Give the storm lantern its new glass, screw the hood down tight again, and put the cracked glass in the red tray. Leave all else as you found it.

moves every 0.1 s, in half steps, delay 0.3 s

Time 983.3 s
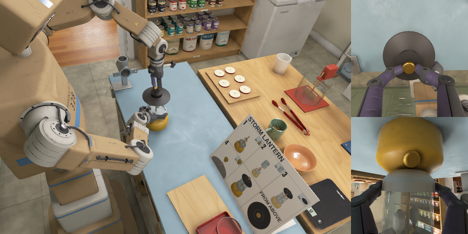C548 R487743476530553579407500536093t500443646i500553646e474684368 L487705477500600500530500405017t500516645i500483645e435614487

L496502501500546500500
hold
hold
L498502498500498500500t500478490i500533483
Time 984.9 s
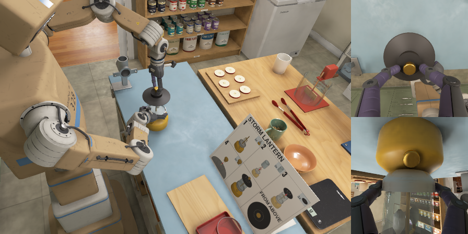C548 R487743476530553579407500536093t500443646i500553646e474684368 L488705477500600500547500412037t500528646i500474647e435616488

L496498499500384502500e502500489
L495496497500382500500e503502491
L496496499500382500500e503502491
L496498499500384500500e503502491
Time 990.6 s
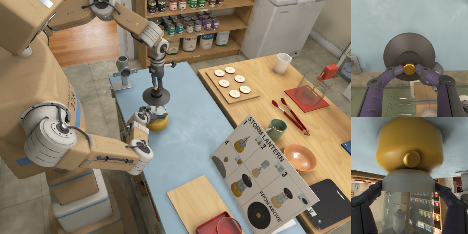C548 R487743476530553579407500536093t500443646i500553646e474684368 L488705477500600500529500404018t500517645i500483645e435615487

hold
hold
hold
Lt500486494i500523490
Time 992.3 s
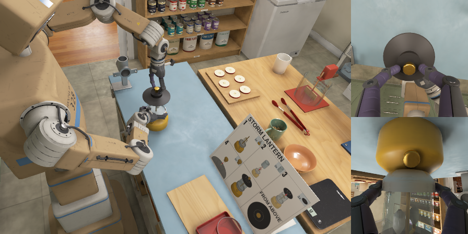C548 R487743476530553579407500536093t500443646i500553646e474683368 L488705477500600500565500424036t500526646i500474647e436617487

L496498499500382500500e503504491
L496498499500382500500e501502496
L496496499500384500500e501502496
L496496499500380500500e503502491
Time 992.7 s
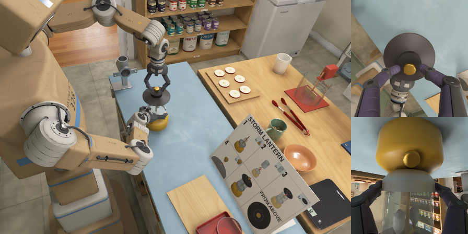C548 R487743476531553579407500536093t500443646i500553647e474684368 L488705477500600500600500503036t500526646i500474647e436620488

L496498499500382500500
L496498499500384500500e501502496
L496498499500384500500
L495498497500382500500e501502496
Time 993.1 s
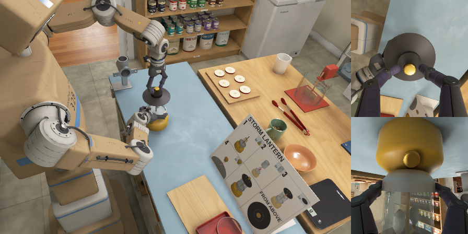C548 R487743476531553579407500536093t500443646i500553647e474684368 L488705477500600500560500580036t500526646i500474647e436620488

L494498499500380500500e501502496
L496496499500380500500e501502496
L496498499498382500500e502506498
L496498499500382500500e501502496
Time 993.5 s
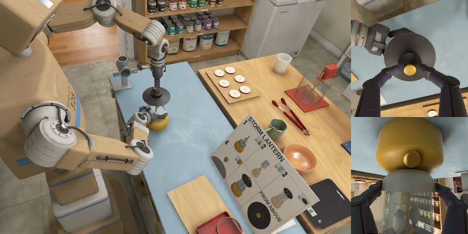C548 R487743476530553579407500536093t500443646i500553646e474684368 L488705477500600500477500597036t500526646i500474647e436620488

L496498499500382500500e501500496
L496498499500380500500e501502496
L496498499500380500500
L496496499500390500500e502508498
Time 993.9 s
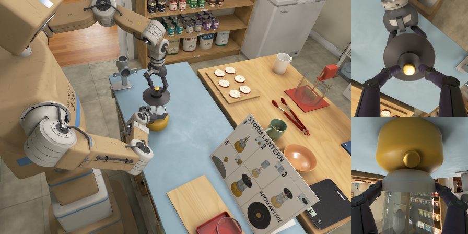C548 R487743476530553579407500536093t500443646i500553646e474684368 L488705477500600500410500543036t500526646i500474647e436620488

L496498499500432500500
hold
hold
hold
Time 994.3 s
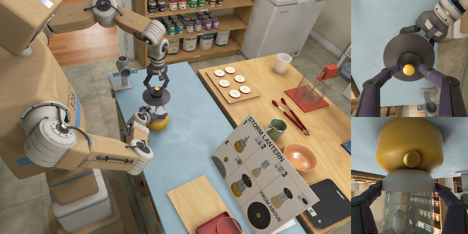C548 R487743476530553579407500536093t500443646i500553646e474684368 L488705477500600500407500463036t500526646i500474647e436621488

Lt500489500i500511500
L498496498t500493498i500511497
Lt500497500i500504500
Lt500499500i500502500
Lt500486496i500518494
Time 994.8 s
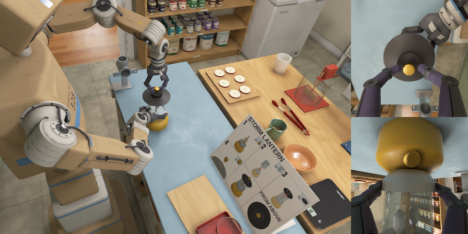C548 R487743476530553579407500536093t500443646i500553646e474684368 L488705477500600500409500459027t500522646i500478647e436621488

Lt500475489i500535482
Lt500470484i500543473
hold
L496498501500512500500t500471484
L496498501500536500500
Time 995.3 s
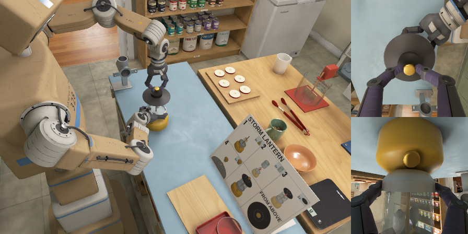C548 R487743476530553579407500536093t500443646i500553646e474684368 L488705477500600500409500459019t500518645i500482646e436621487

L496498499500566500500
L496498499500598500500
L496498501500614500500e497476492
L496498501500616500500
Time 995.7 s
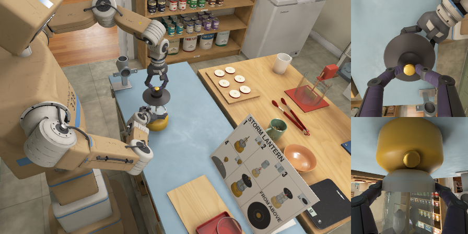C548 R487743476530553579407500536093t500443646i500553647e474684368 L488705477500600500405500470018t500517645i500483646e436620487

L496498499500618500500e499492494
L496498499500618500500e500504500
L498498498500618500500e502506498
L498498498500620500500e503506493
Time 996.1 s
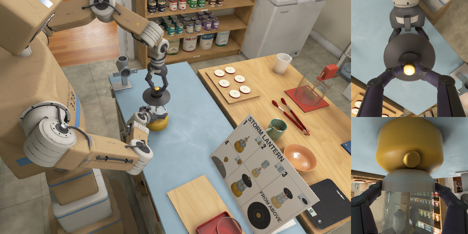C548 R487743476530553579407500536093t500443646i500553647e474683368 L488705477500600500412500548018t500517645i500483646e435616487

L498498498502620500500e501504496
L498498498502618500500
L498498498500618500500e501504496
L496498499500618500500e502508500
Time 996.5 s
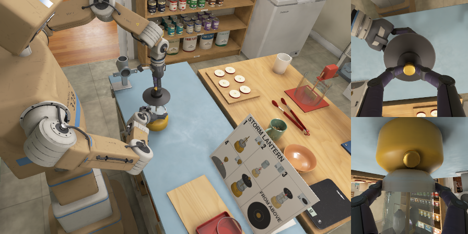C548 R487743476531553579407500536093t500443646i500553647e474684368 L488705478500600500483500599018t500517645i500483646e435616487

L496498499500618500500e502504498
L496498499502618500500e501502496
L495498497500620500500e502506498
L495498497500620500500e502506498
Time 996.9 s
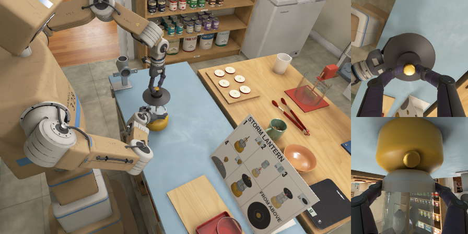C548 R487743476530553579407500536093t500443646i500553646e474684368 L488705478500600500566500575018t500517645i500483646e435615487

L496498499500618500500e502506498
L496498499500618500500e501504496
L495498497500620500500e501504496
L496498499500618500500e502504498
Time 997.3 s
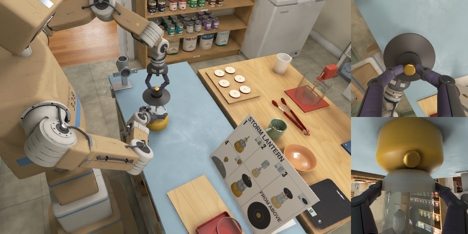C548 R487743476530553579407500536093t500443646i500553646e474684368 L488705478500600500600500495018t500517645i500483646e435615487

L496498499500618500500e502504498
L496498499500616500500e502506498
L496498499500620500500
L496498499500620500500
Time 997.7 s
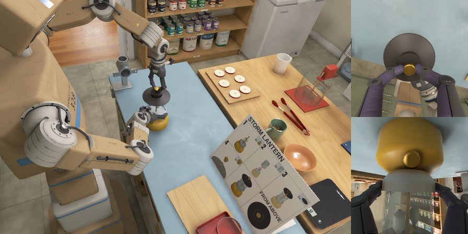C548 R487743476530553579407500536093t500443646i500553646e474684368 L488705478500600500558500419018t500517645i500483646e435615487

L494498499500592500500e499494494
L496498499500546500500
L496498501
hold
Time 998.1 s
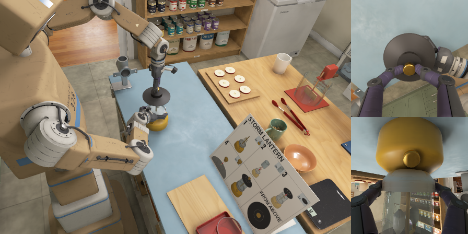C548 R487743476530553579407500536093t500443646i500553647e474684368 L488705477500600500474500403018t500517645i500483646e435613485

hold
L496498499500498500500t500485494i500524490
L496498499500496500500t500501500i500501500
L496498499500494500500t500502500i500498500
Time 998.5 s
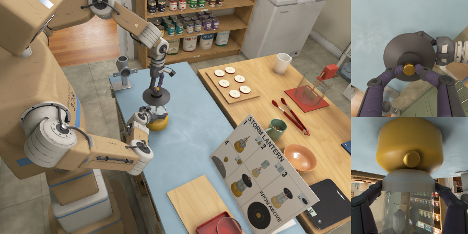C548 R487743476530553579407500536093t500443646i500553647e474684368 L488705477500600500455500411018t500517645i500483646e435613485

L496498499500490500500t500504500i500496500
L496498499500474500500t500507500i500493500
L496498499500450498500t500508501i500492500
L496498499500420498500t500505501i500495500
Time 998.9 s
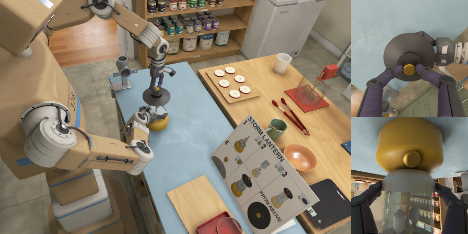C548 R487743476530553579407500536093t500443646i500553647e474684368 L488705477500600501458500409023t500520645i500480646e435613485

L496496499500394500500
L498496498500386500500
L498498498500382500500
L496498499500380500500
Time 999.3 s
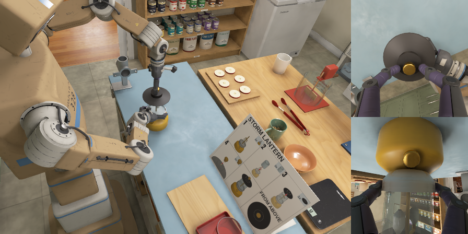C548 R487743476531553579407500536093t500443646i500553647e474684368 L488705477500600500504500400037t500527646i500474646e435615487

L496498499500382500500e504514497
L496498499500384500500
L496498499500382500500e503502491
L496498499500382500500e501498494
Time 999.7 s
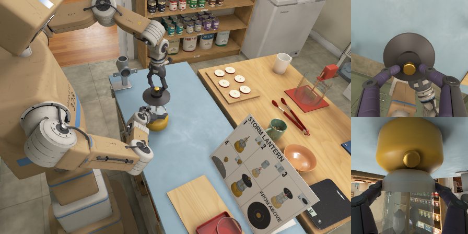C548 R487743476530553579407500536093t500443646i500553646e474684368 L488705477500600500580500440037t500527646i500474646e436620488

L496496499500384500500e501498494
L496498499500380500500
L496498499500382500500e503506493
L496498499500384500500e501502496
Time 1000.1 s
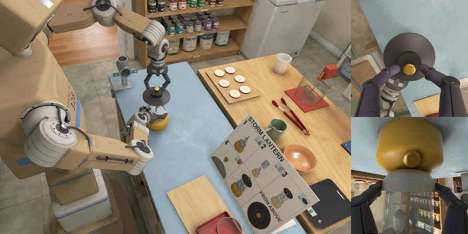C548 R487743476530553579407500536093t500443646i500553647e474684368 L488705477500600500597500525037t500527646i500474646e436620488

L496496499500384500500e501500494
L496498499500382500500e501502496
L496498499500380500500e503502491
L496498499500382500500e501504496
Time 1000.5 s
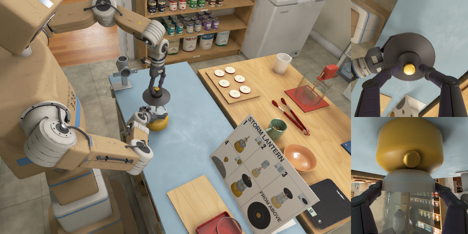C548 R487743476530553579407500536093t500443646i500553647e474684368 L488705477500600500542500591037t500527646i500474646e436620488

L496498499500380500500e501502496
L496496499500384500500e501502496
L496496499500380500500e501502496
L496498499500382500500
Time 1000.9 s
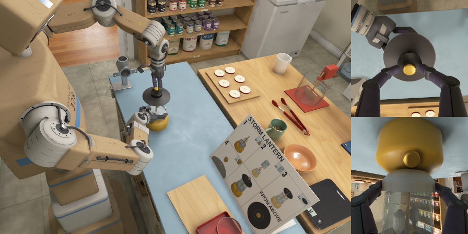C548 R487743476530553579407500536093t500443646i500553647e474684368 L488705477500600500465500594037t500527646i500474646e436620488

L496498499500382498500e502504498
L495498497500382498500e500500500
L496496499500388500500
L496498499500430500500
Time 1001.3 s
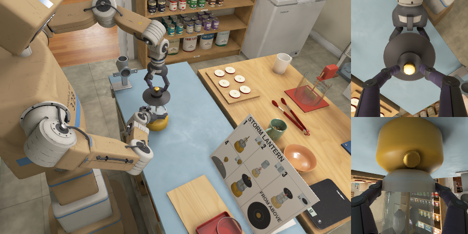C548 R487743476530553579407500536093t500443646i500553646e474684368 L488705477500600500402500522037t500527646i500474646e436621487

L496498499500474500500
L496498499
hold
hold
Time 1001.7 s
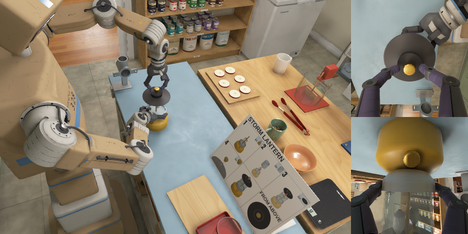C548 R487743476530553579407500536093t500443646i500553646e474684368 L488705477500600500409500458037t500527646i500474646e437622488

hold
Lt500489500i500511500
Lt500492498i500511497
Lt500496500i500503500
Lt500500501i500501500
Lt500487496i500516495
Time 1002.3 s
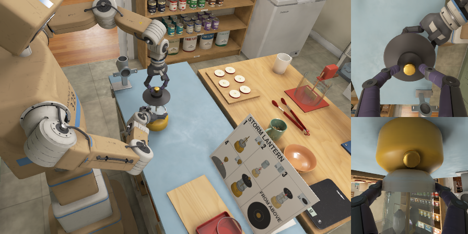C548 R487743476530553579407500536093t500443646i500553646e474684368 L488705477500600500409500458034t500525646i500475646e437622488

Lt500476489i500533484
Lt500469483i500542474
hold
L496496499500514500500i500541475
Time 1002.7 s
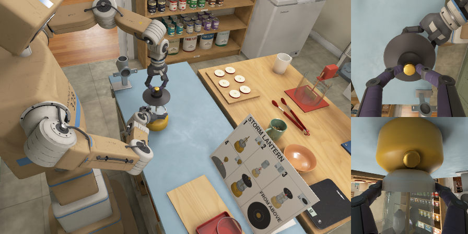C548 R487743476530553579407500536093t500443646i500553647e474684368 L488705477500600500409500458022t500520646i500481646e437622488

L496496499500538500500
L496496499500568500500
L496496499500596500500e497478494
L496498499500614500500
